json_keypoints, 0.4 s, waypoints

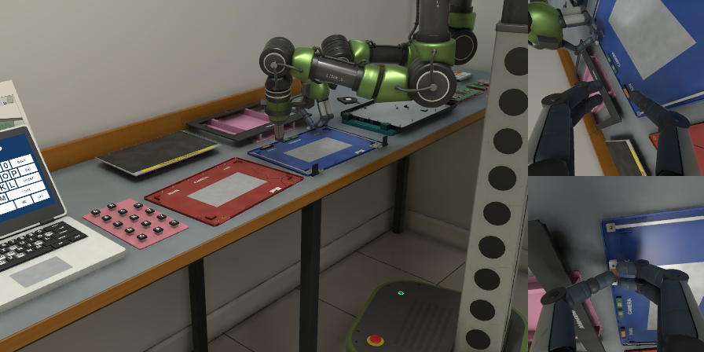R 416 -6 19, 2 1 -100, -94 34 -2, 1, tips 0 -10 129, 12 8 131, -12 9 131. L 419 200 91, 27 -72 -64, -23 60 -77, 36, tips 0 28 145, 12 -26 146, -12 -26 146. Base. Camera -241 1607 605, 42 -82 -39, -89 -45 -1
{"right": {"points": [413.4, -7.2, 138.5, 426.0, -9.3, 18.7, 406.2, -2.1, 18.4], "thumb": [0.0, -9.7, 129.3], "index": [11.5, 8.5, 131.2], "middle": [-11.5, 8.5, 130.9]}, "left": {"points": [386.6, 285.7, 167.7, 412.4, 216.6, 68.9, 425.2, 182.6, 112.2], "thumb": [0.0, 27.6, 145.2], "index": [11.5, -26.0, 146.5], "middle": [-11.5, -26.0, 146.5]}, "base": [0.0, 0.0, 0.000]}

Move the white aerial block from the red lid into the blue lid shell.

{"right": {"points": [414.4, -5.6, 127.0, 426.3, -7.1, 7.2, 407.5, -0.2, 6.9], "thumb": [0.0, -4.7, 126.1], "index": [11.5, 4.0, 128.7], "middle": [-11.5, 4.6, 128.7]}, "left": {"points": [386.3, 285.4, 167.5, 412.4, 216.1, 68.9, 425.2, 182.1, 112.5], "thumb": [0.0, 28.0, 145.4], "index": [11.5, -25.8, 146.0], "middle": [-11.5, -25.8, 146.0]}, "base": [0.0, 0.7, 0.000]}
